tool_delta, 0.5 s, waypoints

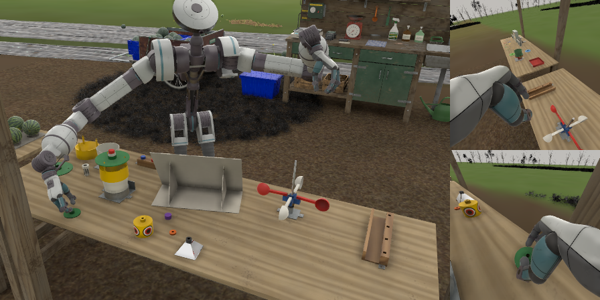R -684 1054 1493, 49 87 4, 9 0 -100, 18, tips 24 31 133, 26 85 135, 8 54 93. L 442 536 1694, -19 93 -32, -88 -1 48, 28, tips 21 -33 153, 30 -82 154, 6 -83 154. Base. Camera 1085, 1 45 89, 100 -1 0

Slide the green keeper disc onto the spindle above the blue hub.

R487497521500500500501t500500500i500500500m500500501 L500500500500500500499t500500500i500500500m500500500 B500500500
